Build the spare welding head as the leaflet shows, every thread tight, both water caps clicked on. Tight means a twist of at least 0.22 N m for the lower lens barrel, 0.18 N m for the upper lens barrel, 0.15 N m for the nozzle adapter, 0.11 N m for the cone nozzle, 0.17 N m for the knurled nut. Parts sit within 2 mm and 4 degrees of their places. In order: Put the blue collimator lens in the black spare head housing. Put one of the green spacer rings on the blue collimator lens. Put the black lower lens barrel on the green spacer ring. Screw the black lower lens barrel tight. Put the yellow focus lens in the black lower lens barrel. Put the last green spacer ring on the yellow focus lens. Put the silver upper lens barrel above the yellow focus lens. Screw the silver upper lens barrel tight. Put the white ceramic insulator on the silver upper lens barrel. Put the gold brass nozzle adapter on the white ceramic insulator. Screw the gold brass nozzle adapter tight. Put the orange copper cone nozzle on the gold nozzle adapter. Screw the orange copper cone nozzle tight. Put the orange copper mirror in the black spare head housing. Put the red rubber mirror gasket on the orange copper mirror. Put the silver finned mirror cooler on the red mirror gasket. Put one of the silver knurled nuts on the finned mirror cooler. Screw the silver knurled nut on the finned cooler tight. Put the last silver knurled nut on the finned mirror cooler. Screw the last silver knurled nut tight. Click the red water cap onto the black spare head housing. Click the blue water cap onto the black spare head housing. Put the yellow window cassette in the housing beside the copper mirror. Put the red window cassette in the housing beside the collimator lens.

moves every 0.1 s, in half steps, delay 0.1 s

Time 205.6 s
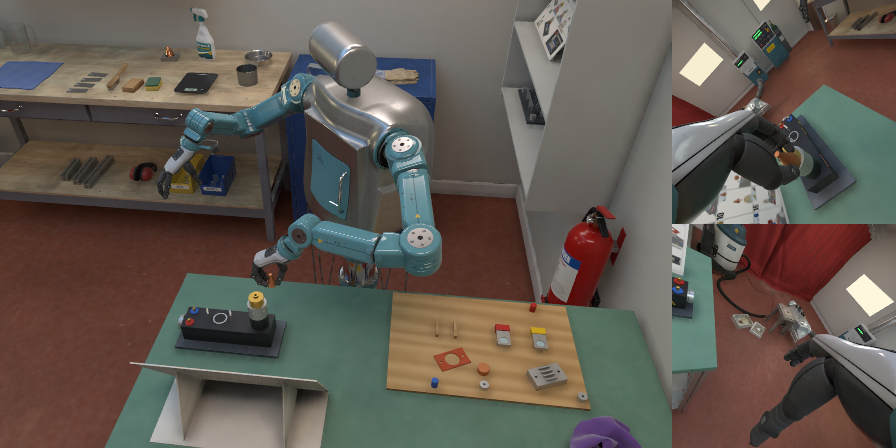C540 R368762608500600500417500444096t515488623i521606624m504606625e414746682 L444768509501600501600499492016t515468624i524437625m506438625e535715479

L466510489499472502500
L485514496499480502500
L496510499499488502500
L500504500
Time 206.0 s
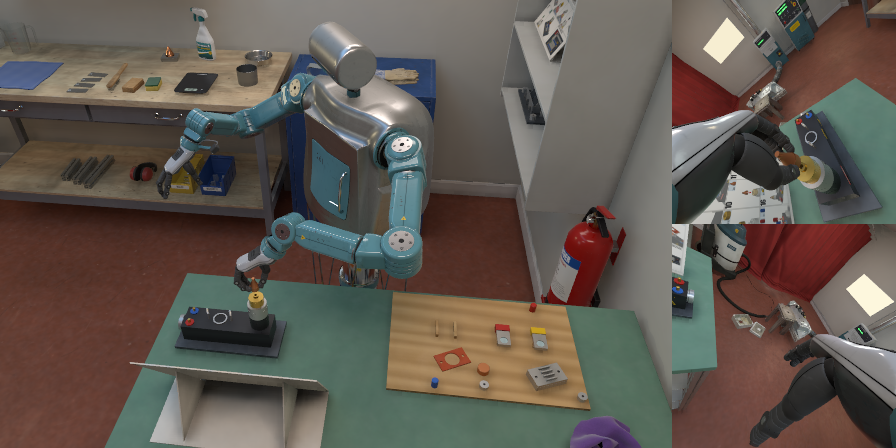C540 R368762608500600500417500444096t515488623i521606624m504606625e414746682 L436769506500600500599500513016t515468624i524437625m506438625e527718480

hold
hold
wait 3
L503500500
hold
